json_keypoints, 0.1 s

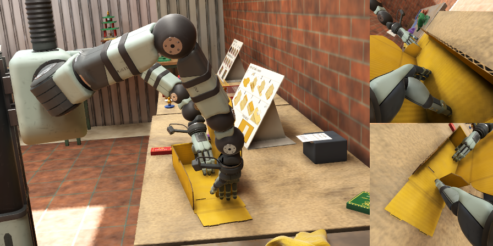R 442 -254 23, -7 -26 -96, 29 92 -27, 23, tips 46 87 62, 22 119 84, 4 127 89, -14 119 85. L 489 85 12, 3 -4 -100, 3 100 -4, 81, tips 13 10 103, 18 -89 104, 4 -89 105, -10 -90 102. Base. Camera 56 -1273 537, 26 93 -25, 95 -29 -7
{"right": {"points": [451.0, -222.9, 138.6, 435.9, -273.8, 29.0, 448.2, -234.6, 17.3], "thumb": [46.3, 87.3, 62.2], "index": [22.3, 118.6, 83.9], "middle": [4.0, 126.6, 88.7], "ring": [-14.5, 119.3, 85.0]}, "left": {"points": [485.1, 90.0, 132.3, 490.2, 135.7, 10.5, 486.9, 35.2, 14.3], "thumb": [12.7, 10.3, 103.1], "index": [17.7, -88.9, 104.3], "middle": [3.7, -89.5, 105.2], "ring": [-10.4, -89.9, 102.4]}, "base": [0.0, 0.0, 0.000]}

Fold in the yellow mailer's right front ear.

{"right": {"points": [420.6, -239.0, 137.1, 405.8, -290.1, 27.4, 417.9, -250.7, 15.8], "thumb": [46.6, 86.8, 62.6], "index": [22.8, 120.6, 81.1], "middle": [3.9, 129.3, 84.8], "ring": [-14.5, 121.3, 82.0]}, "left": {"points": [484.5, 92.8, 115.9, 487.9, 134.0, -5.7, 484.8, 42.7, -2.4], "thumb": [10.8, -16.8, 106.0], "index": [17.7, -89.0, 104.3], "middle": [4.2, -71.9, 107.0], "ring": [-10.3, -89.9, 102.4]}, "base": [0.0, -0.1, 0.000]}
